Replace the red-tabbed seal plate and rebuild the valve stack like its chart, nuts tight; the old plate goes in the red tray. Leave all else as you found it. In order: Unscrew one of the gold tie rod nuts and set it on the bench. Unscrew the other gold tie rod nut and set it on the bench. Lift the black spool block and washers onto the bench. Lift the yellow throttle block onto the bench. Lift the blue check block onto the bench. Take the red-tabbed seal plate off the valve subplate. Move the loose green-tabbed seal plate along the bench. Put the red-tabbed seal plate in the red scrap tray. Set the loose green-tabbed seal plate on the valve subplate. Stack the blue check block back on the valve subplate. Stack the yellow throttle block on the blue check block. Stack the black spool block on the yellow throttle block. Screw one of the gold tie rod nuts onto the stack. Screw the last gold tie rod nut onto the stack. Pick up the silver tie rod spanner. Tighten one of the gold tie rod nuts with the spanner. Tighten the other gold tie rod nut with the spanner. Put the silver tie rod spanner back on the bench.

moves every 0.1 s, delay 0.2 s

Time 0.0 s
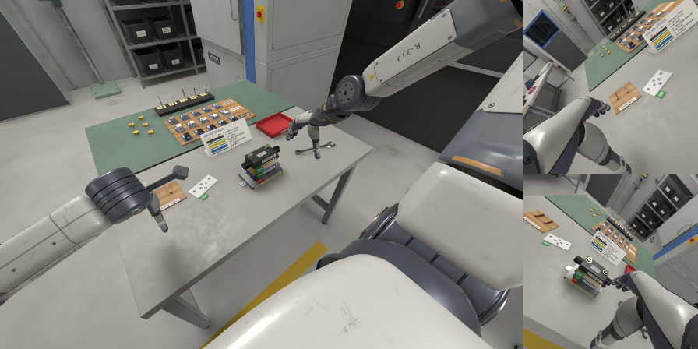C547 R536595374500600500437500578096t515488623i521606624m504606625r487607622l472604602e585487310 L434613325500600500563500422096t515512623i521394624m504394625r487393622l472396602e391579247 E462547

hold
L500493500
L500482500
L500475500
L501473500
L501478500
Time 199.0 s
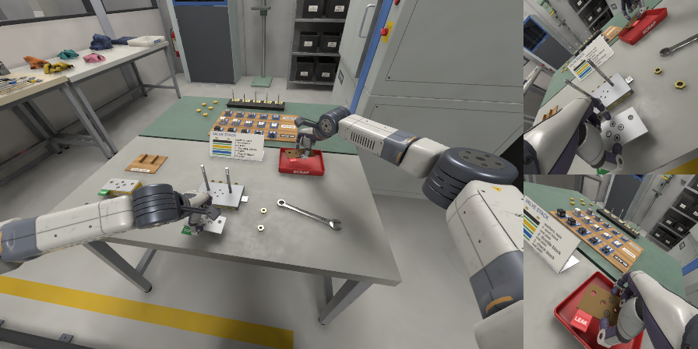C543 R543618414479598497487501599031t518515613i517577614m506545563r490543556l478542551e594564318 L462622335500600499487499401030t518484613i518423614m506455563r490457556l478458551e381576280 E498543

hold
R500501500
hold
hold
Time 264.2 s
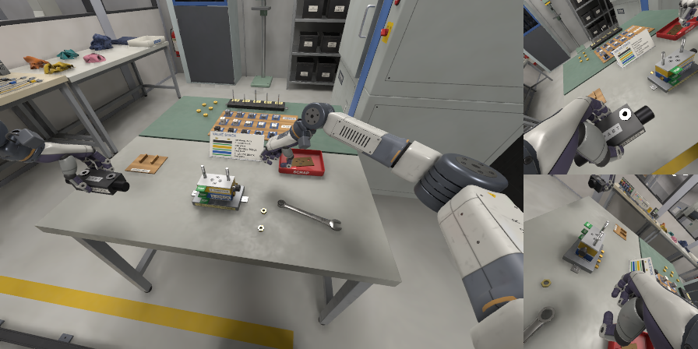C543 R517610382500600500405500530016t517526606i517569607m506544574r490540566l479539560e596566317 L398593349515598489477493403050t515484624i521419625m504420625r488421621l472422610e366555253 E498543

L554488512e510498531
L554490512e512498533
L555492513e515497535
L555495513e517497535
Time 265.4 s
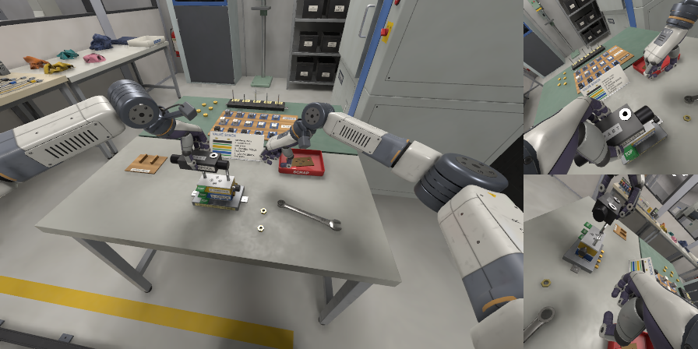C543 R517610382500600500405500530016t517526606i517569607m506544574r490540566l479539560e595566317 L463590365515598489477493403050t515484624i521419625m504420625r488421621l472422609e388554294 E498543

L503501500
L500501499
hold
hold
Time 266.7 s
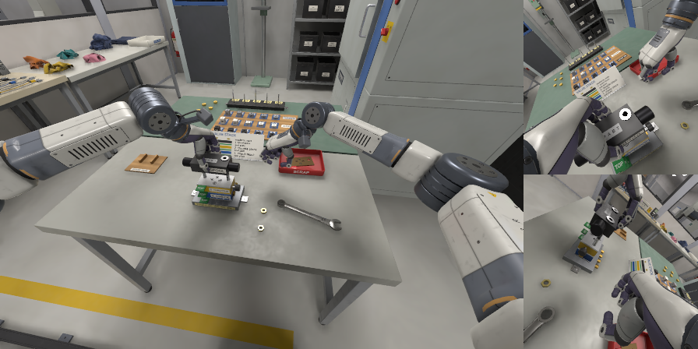C543 R517609382500600500405500530016t517526606i517569607m506544574r490540566l479539560e596566317 L467593366516598489478493403050t515484624i521419625m504420625r488421621l473422609e389554295 E498543

L501499500
L500500500500500499500
L500501499
L500501499
L500500499
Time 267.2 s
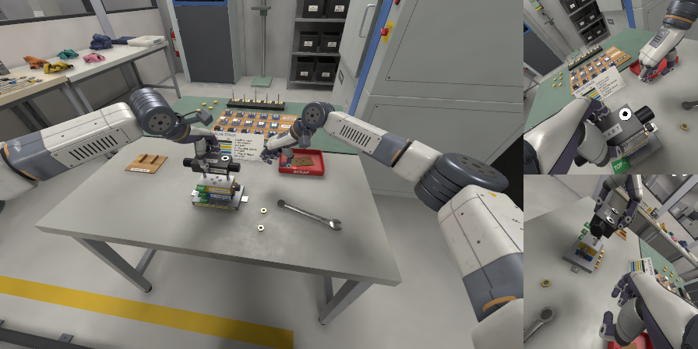C543 R517609382500600500405500530016t517526606i517569607m506544574r490540566l479539560e596566317 L467593367517598489478493403050t515484624i521419625m504420625r488421621l473422609e389555295 E498543

hold
L500498500
hold
hold
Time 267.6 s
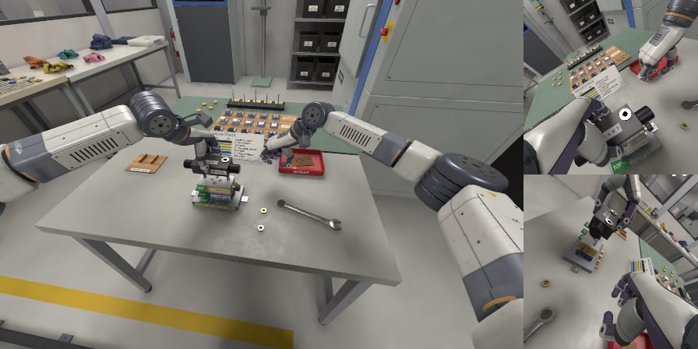C543 R517609382500600500405500530016t517526606i517569607m506544574r490540566l479539560e596566317 L467594367518598489478493403050t515484624i521419625m504420625r488421621l473422609e389555295 E498543

L500502499
L500506499
L499507499
L500505500
L500504500r500504500
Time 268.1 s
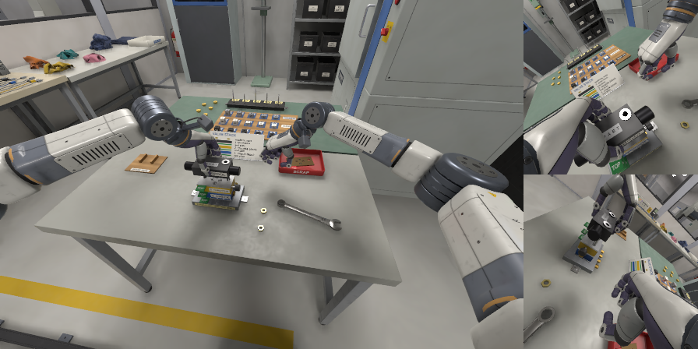C543 R517609382500600500405500530016t517526606i517569607m506544574r490540566l479539560e596566317 L467597366517598489478493403050t515484624i521419625m504420625r488421621l473422609e389557295 E498543

L501502499
L500499500
hold
L499498500
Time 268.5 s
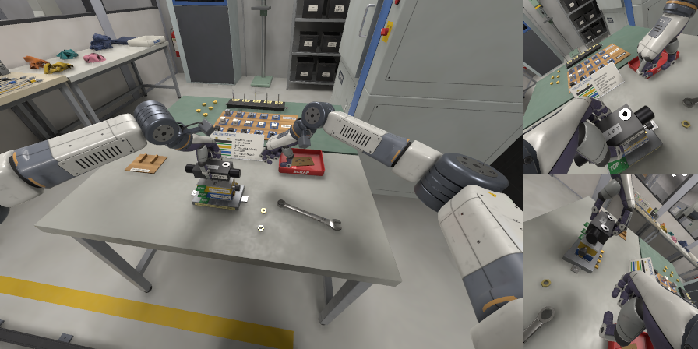C543 R517609382500600500405500530016t517526606i517569607m506544574r490540566l479539560e596566317 L467599366518598489478493403050t515484624i521419625m504420625r487420622l473422609e389558295 E498543

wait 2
L500498499
hold
L501498499
hold
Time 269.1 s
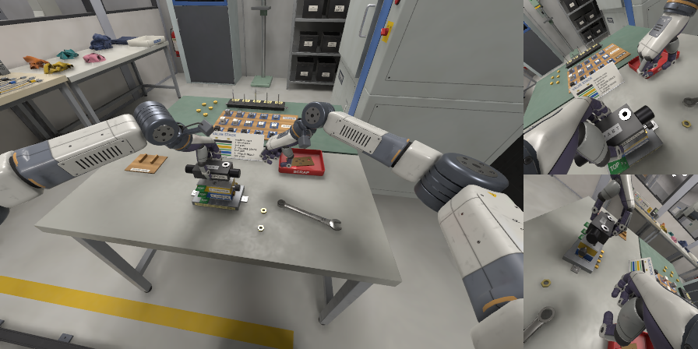C543 R517609382500600500405500530016t517526606i517569607m506544574r490540566l479539560e596566317 L467599366518598489478493403050t515484624i521419625m504420625r487420622l473422609e389558295 E498543

L500498499
hold
Lt503466491m501511498r500505499l499500500
hold
hold
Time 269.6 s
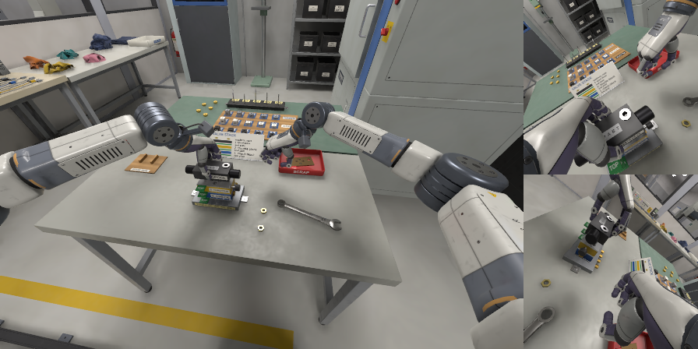C543 R517609382500600500405500530016t517526606i517569607m506544574r490540566l479539560e596566317 L467600366518598489478493403050t515484625i521419625m504419625r487421622l472422609e389558294 E498543

L500500500
L501502500
L501503500
hold
L500499500
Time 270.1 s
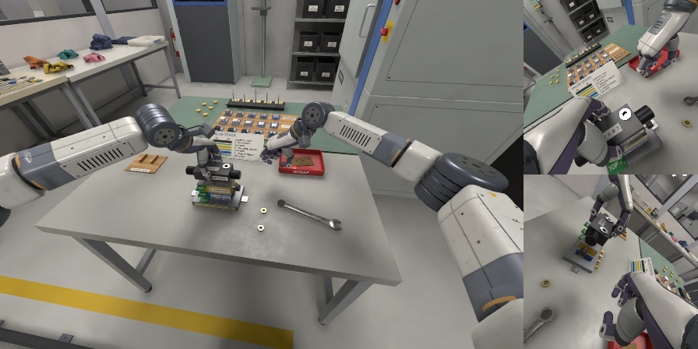C543 R517609382500600500405500530016t517526606i517569607m506544574r490540566l479539560e596566317 L467601367517598489478493403050t515485625i521419625m504420625r487421622l472422609e389559295 E498543

L500499500
hold
L500499500
L500499500
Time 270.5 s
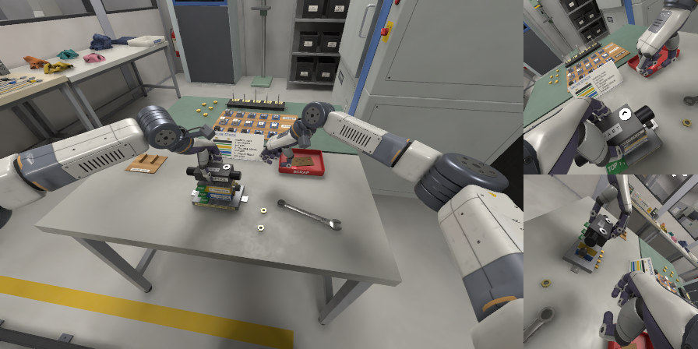C543 R517609382500600500405500530016t517526606i517569607m506544574r490540566l479539560e596566318 L467602367518598489478493403050t515485625i521419625m504420625r487421622l472422609e389559295 E498543

L500500499
hold
Lt501467491i500519497l500501500
L500497500
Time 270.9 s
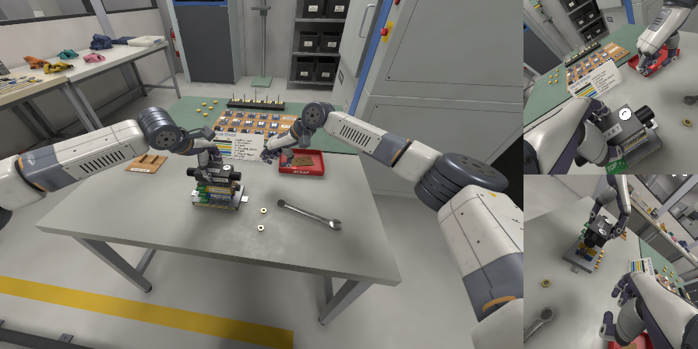C543 R517609382500600500405500530016t517526606i517569607m506544574r490540566l479539560e596566317 L467603366518598489478493403050t515485625i521419625m504420625r487421622l472422609e389559294 E498543

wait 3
L500501500
L499505499
L499506499
L500505500t501474494i500515498m500508498r500504500
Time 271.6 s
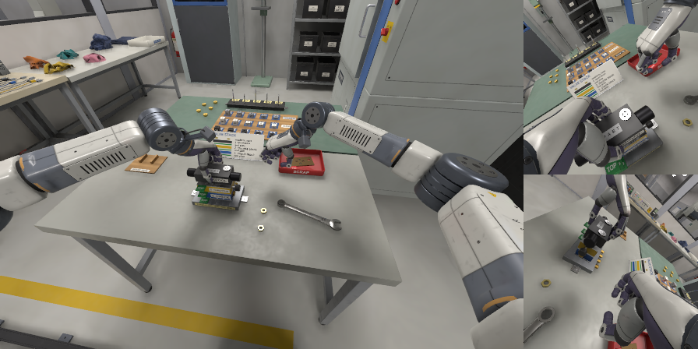C543 R517609382500600500405500530016t517526606i517569607m506544574r490540566l479539560e596566318 L467604367518598489478493403050t515485625i521419625m504420625r487421622l472422609e389560294 E498543

L500502500t500491499i500505500m500503500r500501500
L500501499t500501500i500499500m500499500r500499500l500499500
Lt500503500i500497500m500497500r500497500l500497500
Lt500504500i500496500m500496500r500495500l500495500
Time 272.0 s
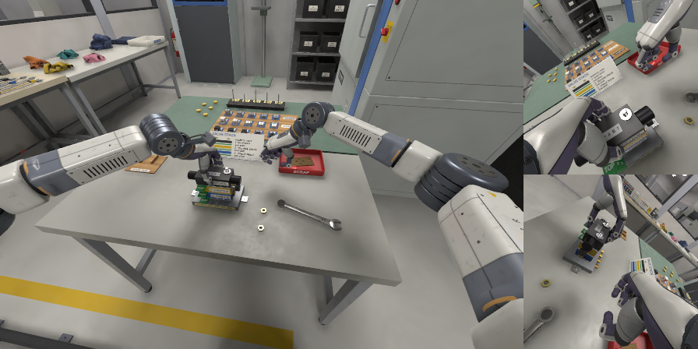C543 R517609382500600500405500530016t517526606i517569607m506544574r490540566l479539560e596566318 L467606367518598489478493403052t515486625i521418626m504419626r487420622l472422609e389561294 E498543

hold
L500501500t500508500i500494500m500494500r500495500l500492500
Lt500506500i500498500m500498500
Lt500503500i500500499
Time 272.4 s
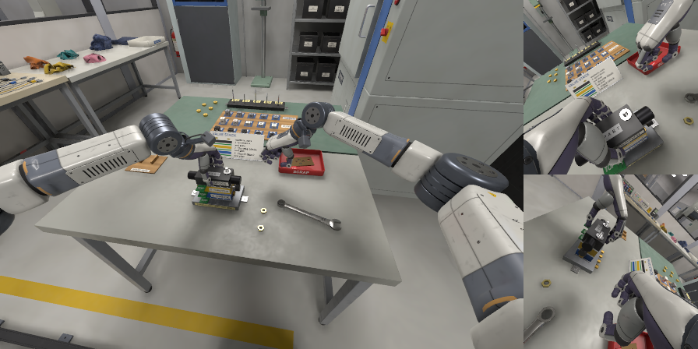C543 R517609382500600500405500530016t517526606i517569607m506544574r490540566l479539560e596566318 L467606367518598489478493403061t515491625i521413626m504414626r487415622l472416610e389561294 E498543

Li500502500
Ll500499500
Lt500499500
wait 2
R496502488 L500499500t500503500i500497500m500497500r501497500l500497499
R492504476 L500497500
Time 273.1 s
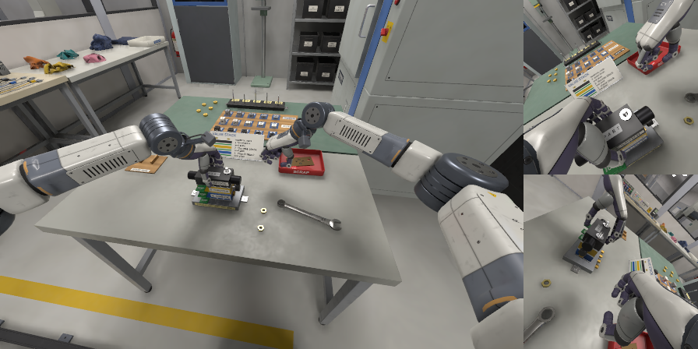C543 R517609382500600500405500530016t517526606i517569607m506544574r490540566l479539560e596566318 L467606367518598489478493403065t515494625i521414626m504413626r487413622l472411609e389561295 E498543

R489506465e514501493 L500493500
R487506460e515499492 L500489500r500499500
R485507456500499500500e513499493 L498483500
R485509457499496500500 L495478500
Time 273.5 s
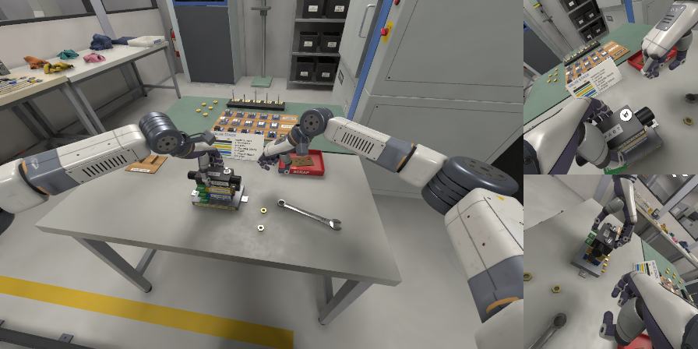C543 R513611372500600501405500530016t517526606i517569607m506544574r490540566l479539560e601566315 L467604367518598489478493403070t515496625i521411626m504411626r488410622l472408608e389560295 E498543

R487510464499490500500 L488477502
R490511473499483500500 L479479504
R493512483500475500500 L469484506
R496513491500470500500 L461489507e486493485
